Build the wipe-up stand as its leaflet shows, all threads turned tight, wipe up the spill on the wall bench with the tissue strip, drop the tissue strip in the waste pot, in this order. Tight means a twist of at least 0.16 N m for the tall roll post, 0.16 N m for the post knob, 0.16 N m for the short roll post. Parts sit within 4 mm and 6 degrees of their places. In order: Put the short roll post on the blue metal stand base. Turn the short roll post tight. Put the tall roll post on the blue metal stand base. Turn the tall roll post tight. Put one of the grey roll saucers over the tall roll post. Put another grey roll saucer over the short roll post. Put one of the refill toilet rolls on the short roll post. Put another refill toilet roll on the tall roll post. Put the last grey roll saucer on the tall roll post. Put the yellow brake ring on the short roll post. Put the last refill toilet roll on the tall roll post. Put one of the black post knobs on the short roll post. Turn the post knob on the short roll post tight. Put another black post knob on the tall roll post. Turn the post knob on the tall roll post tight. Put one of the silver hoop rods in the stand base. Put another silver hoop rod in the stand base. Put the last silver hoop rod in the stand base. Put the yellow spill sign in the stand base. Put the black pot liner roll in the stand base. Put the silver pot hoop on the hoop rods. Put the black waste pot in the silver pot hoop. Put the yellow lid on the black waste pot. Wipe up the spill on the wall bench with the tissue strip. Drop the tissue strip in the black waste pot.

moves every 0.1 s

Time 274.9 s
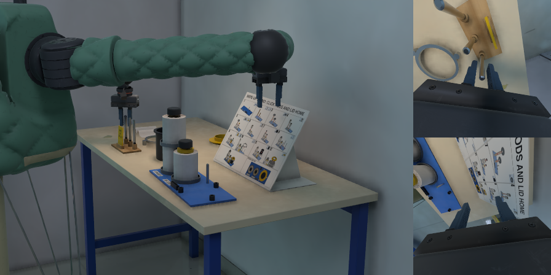C514 R556606788500600500594500535058e538544662 L416653914500600500401500517012e297553909

hold
hold
hold
L500486499
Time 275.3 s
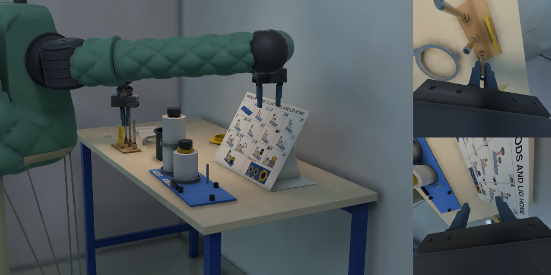C514 R556606788500600500594500535058e538544662 L417653914500600500401500517009e297553909

L500473499
L500460498
L499452498e498486499
L500445498e499484499
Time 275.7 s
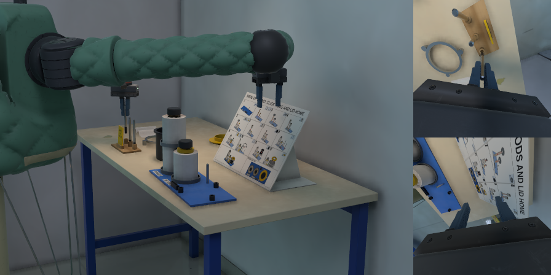C514 R556606788500600500594500535058e538545662 L417639914500600500401500517009e294550908

L500442496e500485499
L502445488e503486500
L504451478e507487501
L506465463e512488502
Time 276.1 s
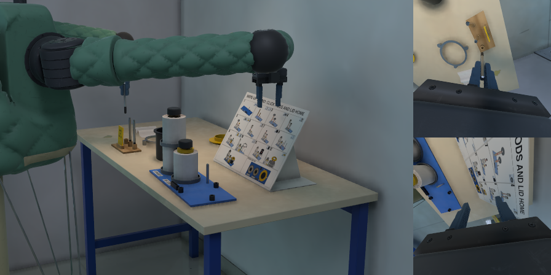C514 R556606788500600500594500535058e538544662 L417616910500600500401500517009e291544907

L508480451
L509492444
L509501443
L509506443e530495506
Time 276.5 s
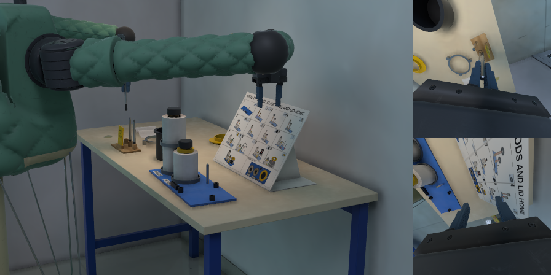C514 R556606787500600500594500535058e538545662 L421612888500600500401500517009e297541908

L509508444
L509508443
L509509444
L510508444e544495505
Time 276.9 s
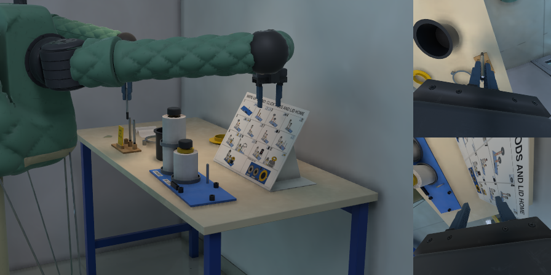C514 R556607787500600500594500535058e538545662 L425616865500600500401500517009e309540911

L511509445
L512509445
L513509445
L515509445e560498499
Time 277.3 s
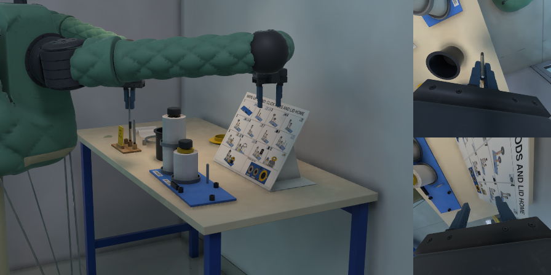C514 R556607787500600500594500535058e538545662 L430621843500600500401500517009e329539912

L517509447
L520509447
L521509449
L523509449e568505486
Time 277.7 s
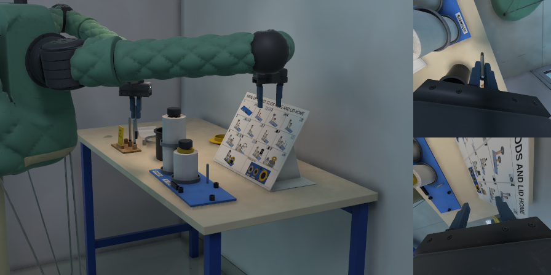C514 R556607787500600500594500535058e538544662 L439625821499600500401499517009e355539909

L525509450500500499500e568504482
L526509451e566507479
L527509452e563511476
L528509453e560512474
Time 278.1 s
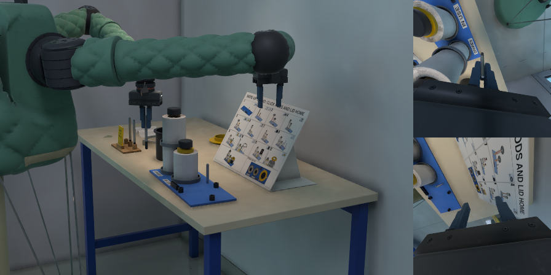C514 R556607787500600500594500535058e538544662 L450629800500600500401500517009e383540901

L529509454e558512471
L530509455e555512469
L531509455e552514468
L531508456e548515467
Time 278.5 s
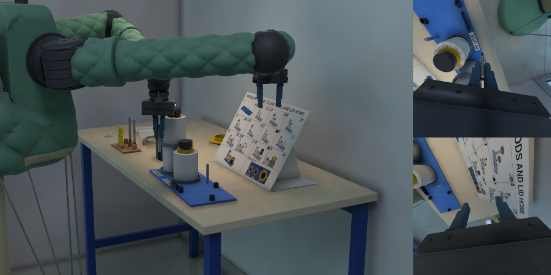C514 R556607787500600500594500535058e538544662 L463634782499600500401499517009e407544888

L533508456e546514465
L534509456e546515460
L534509458e541515462
L535508458e539516460
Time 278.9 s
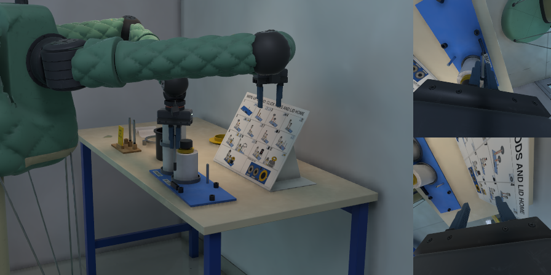C514 R556607787500600500594500535058e538544662 L478638764499600500401499517009e426548872

L536509458e536516460
L536509459e533517460
L537507459
L533508462
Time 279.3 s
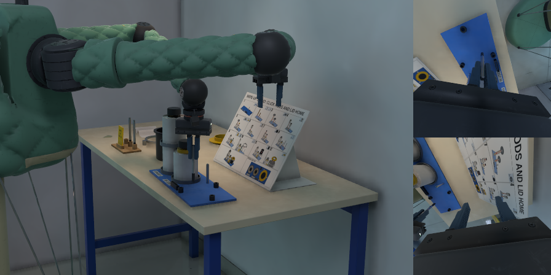C514 R556606787500600500594500535058e538544662 L494642746499600500401499517009e440553855

L529508466e525513462
L524505474e519509469
Re501505504 L518503481e513510476
L511502488
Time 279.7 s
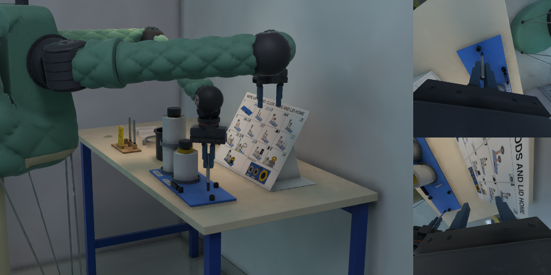C514 R556607787500600500594500535058e538545662 L504645734499600500401499517009e448557842

L506500493
L502499496
hold
hold
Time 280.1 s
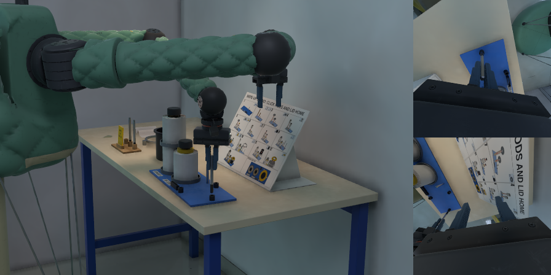C514 R556607787500600500594500535058e538545662 L507646732500600500401500517009e449557840

hold
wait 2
L498499501
L497499502
hold
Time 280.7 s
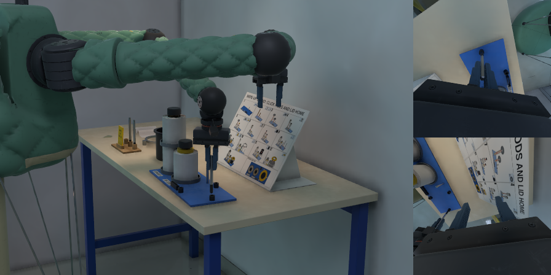C514 R556607787500600500594500535058e538545662 L506646733500600500401500517009e449557840

hold
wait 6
L500500500
L501502500
L501504500
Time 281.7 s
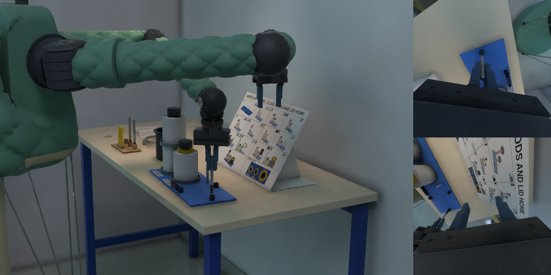C514 R556607787500600500594500535058e538545662 L507647733500600500401500517009e449558840

L500504500
L499505500
L498504500
L498502499
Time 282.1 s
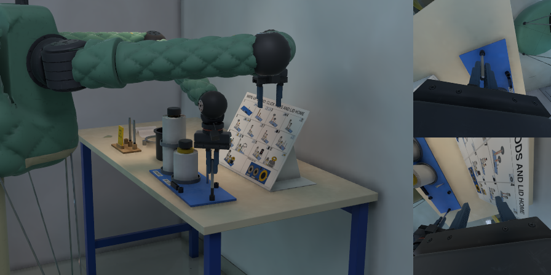C514 R556607787500600500594500535058e538545662 L507649733500600500401500517009e449560839

L499500500
hold
L499498500
hold
hold
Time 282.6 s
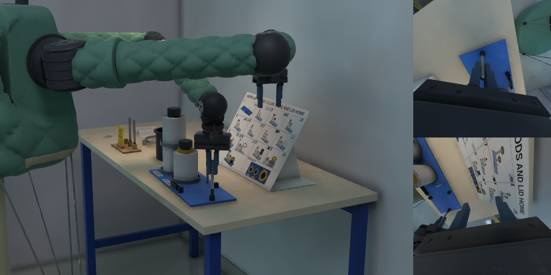C514 R556607787500600500594500535058e538545662 L507650733500600500401500517009e449560839

hold
L499497499
hold
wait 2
L498502499
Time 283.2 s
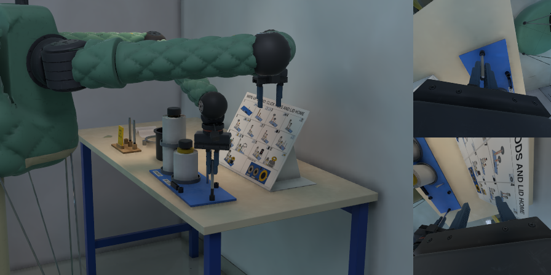C514 R556607787500600500594500535058e538545662 L507649733500600501401499517009e449560839

L498506499
L499508499
L499506500
L499505500
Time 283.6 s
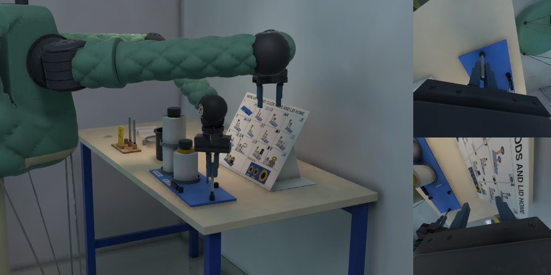C514 R556607787500600500594500535058e538545662 L507652733500600501401499517009e450561839

L498507500
L499508499
L499508499
hold
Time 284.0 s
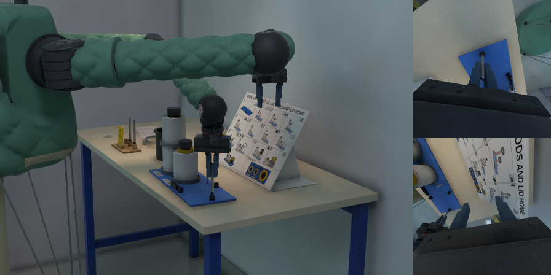C514 R556607787500600500594500535058e538545662 L507652733500600500401500517009e449562839

hold
L499504498
L499501498
L499498498e502501496
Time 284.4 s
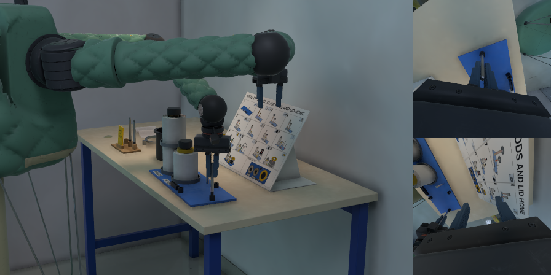C514 R556607787500600500594500535058e538545662 L507652733500600500401500517009e449562839

L499495498
hold
hold
hold
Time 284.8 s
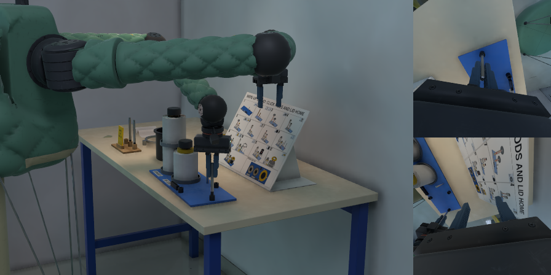C514 R556607787500600500594500535058e538545662 L507652733500600500401500517009e449561839

hold
L499495498500500500517
hold
hold
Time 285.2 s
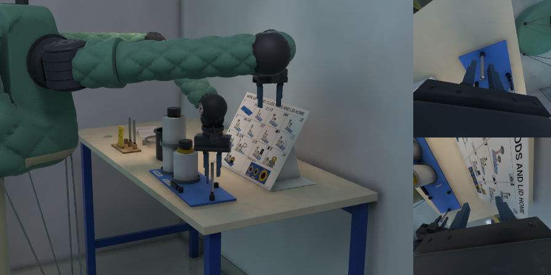C514 R556606787500600500594500535058e538545662 L507651732500600500401500517026e450560839

hold
hold
hold
hold
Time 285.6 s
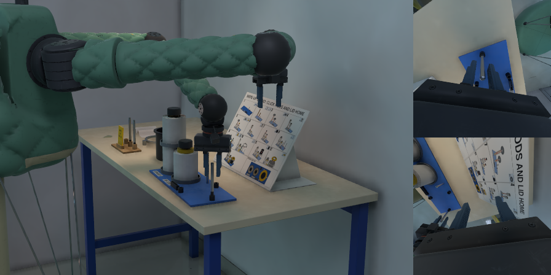C514 R556607787500600500594500535058e538545662 L507651732500600500401500517026e450560839

hold
L498499500
L498499501
hold
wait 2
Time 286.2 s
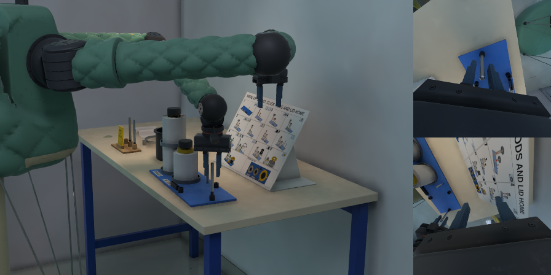C514 R556607787500600500594500535058e538545662 L507651733500600500401500517026e449560839

L499487500
L498474500
L495462503
L490459509e494480511
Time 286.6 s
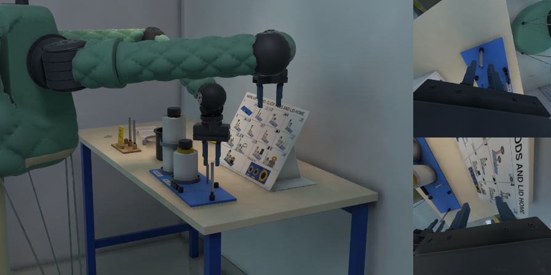C514 R556607787500600500594500535058e538545662 L506641734500600500401500517026e449556841

L479464521e487481523
L468475532500500500503e479486535
L461487541e473494542
L459494542500500500504e470498543
